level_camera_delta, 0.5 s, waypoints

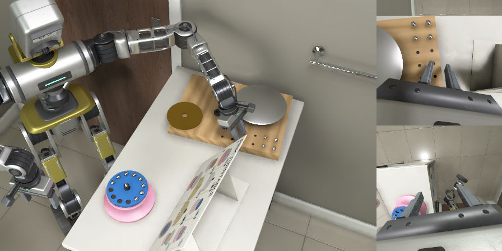R -456 1135 639, 0 100 0, -97 0 25, 82. L 184 1219 957, 36 91 -21, -60 5 -80, 28. Base. Camera 1307, -1 77 64, 100 1 0

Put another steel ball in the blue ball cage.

R500500500 L603507529490487496500 B500500500
